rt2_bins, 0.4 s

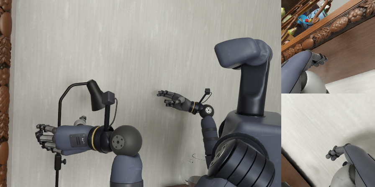R 407 -424 1311, 61 79 6, 75 -59 30, 80, tips 15 -1 124, 24 91 125, 6 96 125, -10 40 67, -21 39 60. L 529 200 1274, 73 -68 4, -67 -71 22, 96, tips 15 12 123, 21 -106 124, 4 -106 125, -13 -107 122, -28 -104 102. Camera 99 775 1440, 34 -94 -10, -93 -35 8

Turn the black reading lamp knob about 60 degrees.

0 150 167 90 158 163 128 106 128 136 128 128 122 128 128 121 128 128 128 128 128 128 128 128 128 128 128 128 128 0 128 128 128 128 128 128 128 128 128 128 128 128 128 128 128
